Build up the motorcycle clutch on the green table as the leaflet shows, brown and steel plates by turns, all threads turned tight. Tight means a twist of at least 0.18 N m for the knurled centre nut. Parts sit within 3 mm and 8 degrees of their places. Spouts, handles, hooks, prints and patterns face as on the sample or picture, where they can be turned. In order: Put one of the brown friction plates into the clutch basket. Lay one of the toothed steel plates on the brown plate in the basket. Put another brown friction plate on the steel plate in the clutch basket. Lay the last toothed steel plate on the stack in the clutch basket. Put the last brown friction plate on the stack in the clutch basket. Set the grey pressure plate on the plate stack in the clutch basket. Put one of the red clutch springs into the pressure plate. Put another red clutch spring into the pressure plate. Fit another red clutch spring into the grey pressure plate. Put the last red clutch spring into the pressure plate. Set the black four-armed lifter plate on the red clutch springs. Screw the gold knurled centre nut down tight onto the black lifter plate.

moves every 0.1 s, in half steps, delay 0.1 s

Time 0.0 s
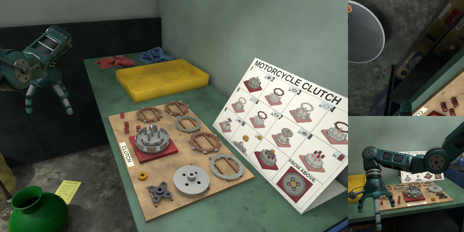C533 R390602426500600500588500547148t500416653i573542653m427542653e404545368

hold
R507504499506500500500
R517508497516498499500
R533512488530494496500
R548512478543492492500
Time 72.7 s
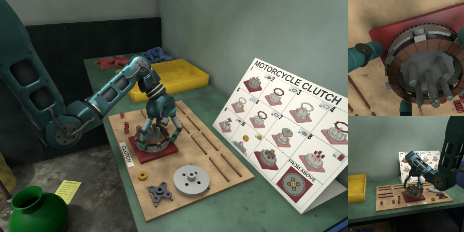C533 R490614398500600500405500533113t500460652i565537653m431540652e432575356

R499500502
R499502502500502500500
R500510500
R500516500
R500518500
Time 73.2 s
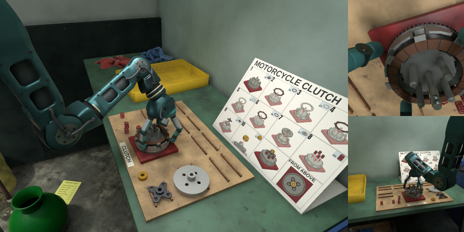C533 R490616398500600500406500534113t500460652i565537653m431540652e431575356

R500516500
hold
hold
hold
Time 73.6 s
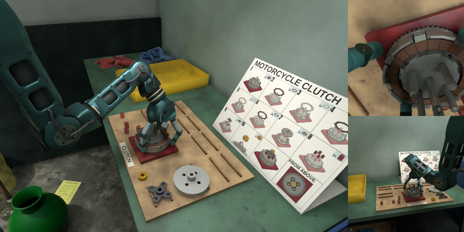C533 R490618398500600500406500533113t500460652i565537653m431540652e431575356

Ri496498501m503498501
Ri500500501m500500501
R500498500t500499500i501500500m499501500
R500494500t500498500i501501500m499501500
R500484500t500497500i502501500m499501500
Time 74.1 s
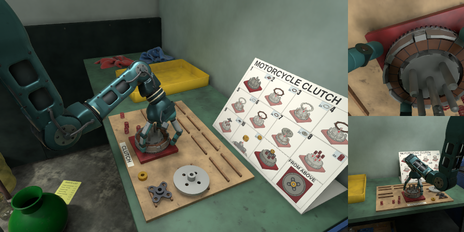C533 R490618398500600500406500533116t500460652i566538653m429541652e431575356

R500472500t500496500i502501500m498501500
R500450500t500487500i505503500
R503432497t500477500
R512426481500496500500t500469500i503502500
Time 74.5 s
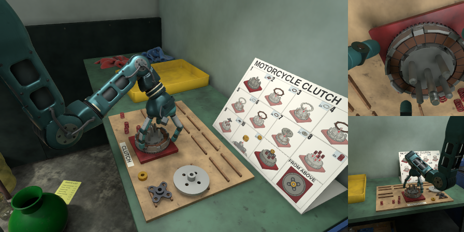C533 R490610398500600500406500533127t500450653i571541653m427542652e433575358

R526436461500492500500t500472500
R541462438500488500500
R550488422499488502500t500491499
R554502414499488502500
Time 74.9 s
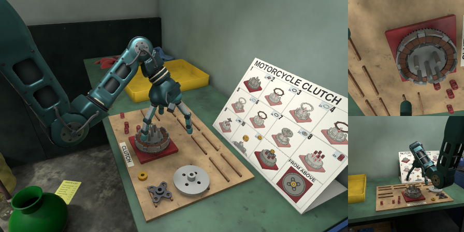C533 R497599388500600500404500527148t500418653i573542653m427542652e436574356

R556508416500488500500
R553520419500488497500
R549534423498488499500
R540546437498490499500
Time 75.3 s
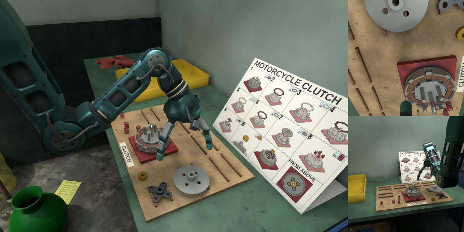C533 R508602370500600500402500519148t500416652i573542653m427542652e437575351

R531554453500492497500
R518548473
R508534488500498500500
R503516497
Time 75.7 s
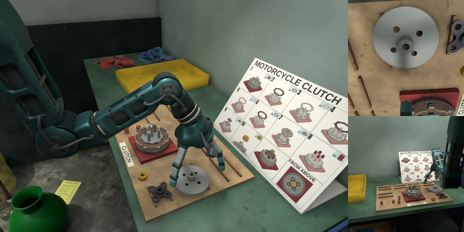C533 R514612362500600500401500514148t500416652i573542653m427542652e435575349

hold
hold
R499506502t500505500i498499499m503498500
R498514499t500511500i493496499m508496500
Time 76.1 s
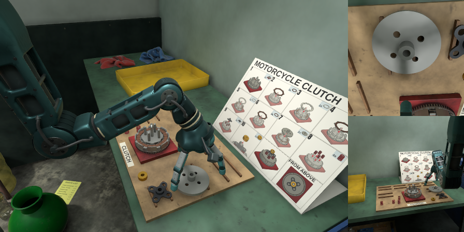C533 R514614362500600500401500513148t500417652i572541653m428542652e435575349

R498518499t500513500i491495499m510494500
R500518500t500510500i490494500m510494500
R500518500t500506500i491495500m509495500
R500518500t500504500i495497500m504498500
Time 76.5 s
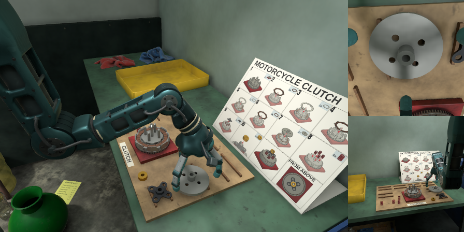C533 R514618361500600500401500513121t500431652i560535652m440534653e434575349

R498518499t500498501m502499501
R500516500t500504502i487493501m513493501
R500516500t500499500i499499500m501499500
R499518502t500503500i497498501m502499500
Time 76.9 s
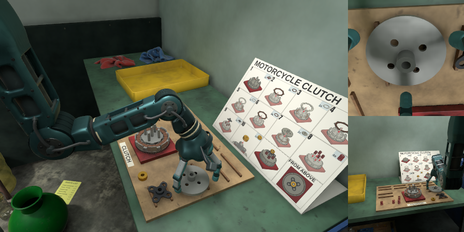C533 R514622361500600500401500514109t500433653i553530653m447531653e433575349

R500518500t500501499i505503500m495503499
R500516500
R500510500i503502499
hold
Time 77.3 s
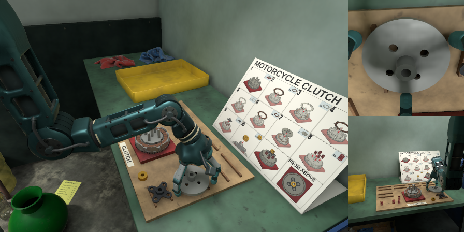C533 R514625361500600500401500514113t500435653i556532653m444532653e433575348

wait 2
Rt500506500i496497500m504498500
hold
Ri495497500m504498500
Rt500497500i495497500m504498500
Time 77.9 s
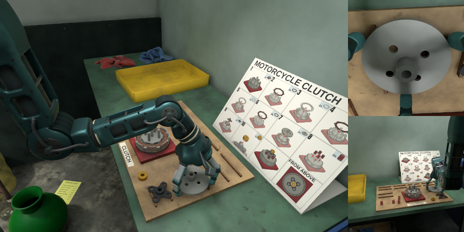C533 R514625361500600500401500513106t500439653i554531652m447531653e433575348

Ri499500500m504498500
Rt500501500i496498500
Rt500509500i488493500m512493500
Rt500516500i480488499m520489499
Rt500516499i478487498m522487498
hold
R500494500
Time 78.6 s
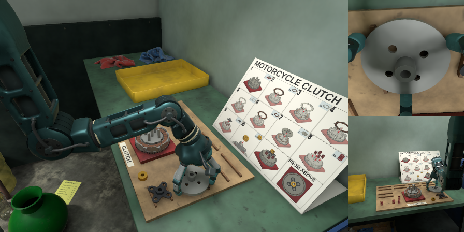C533 R514625361500600500401500513102t500440653i551530652m449529653e433575348

R500482500
R498464506
R490444515498496499500
R479430527498492499500
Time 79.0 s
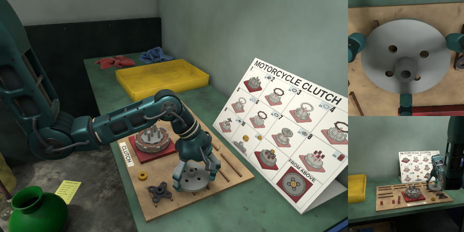C533 R513618363500600500401500512102t500440653i551530652m449529653e433575349

R468420539500488500500
R458426551502486501500
R450440563502486501500
R444458570499488502500
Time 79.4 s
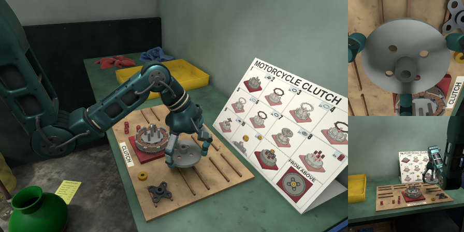C533 R505603373501600500400501503102t500440653i551530652m449529653e432575350

R438472576499488502500
R434486581502486501500
R436496582502486501500
R438500576502488501500
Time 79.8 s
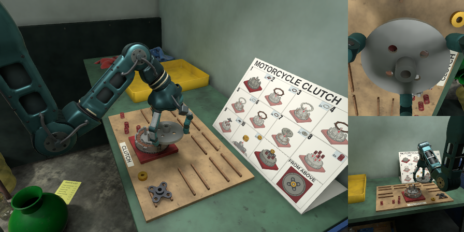C533 R491599390501600500400501493102t500440653i551530652m449529653e430575352

R444500570502488501500
R457506555
R475514534500496500500
R489516512
